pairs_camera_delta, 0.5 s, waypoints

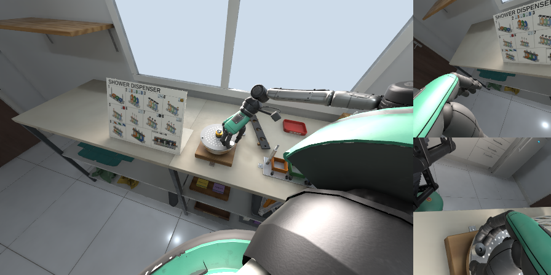R 111 23 596, 0 69 73, -87 35 -34, 32, tips 15 23 124, 24 71 125, 6 70 125, -10 39 63, -21 38 57. L -363 17 202, -2 69 73, 53 62 -58, 96, tips 15 12 123, 21 -106 124, 4 -106 125, -13 -107 122, -28 -104 102. Base. Head -32 45. Camera 555, 2 -69 -72

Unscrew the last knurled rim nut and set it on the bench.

R: position x=-1 y=+0 z=-2 rotation rx=-0.5 ry=+36.5 rz=+39.2 grip=+1 thumb thumb_x=+0 thumb_y=+0 thumb_z=+0 index index_x=+0 index_y=+1 index_z=+0 middle middle_x=+0 middle_y=+1 middle_z=+0 ring ring_x=+0 ring_y=+1 ring_z=+3 little little_x=+0 little_y=+0 little_z=+1 | L: position x=+0 y=+0 z=+0 | base forward=+0 left=+0 turn_left=+0.0
